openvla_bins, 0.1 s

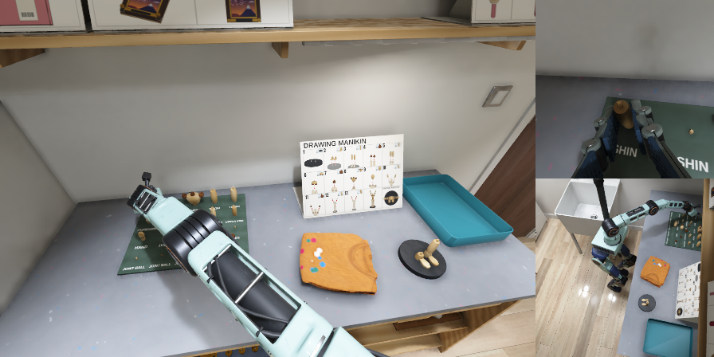R -463 93 943, -36 12 92, 87 -31 38, 19. Base. Head 3 39. Camera 1492, 0 -78 -63

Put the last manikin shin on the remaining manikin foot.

130 121 122 126 129 129 0 128 128 128 128 128
